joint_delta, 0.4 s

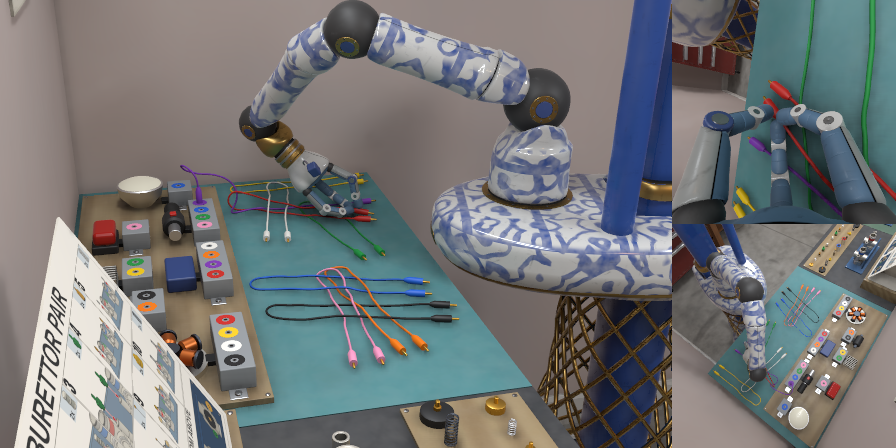R joints -3 64 -32 84 17 86 -25, 383 -128 832, -73 12 -67, 67 -11 -74, 10, tips 0 -22 145, 7 -5 139, -7 -4 138. Torso joints 537. Base. Camera 350 1391 1476, 4 -91 -41, -100 -4 1

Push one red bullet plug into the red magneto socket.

R433346518595538469498511t500491503i483499489m517498489 B500500500
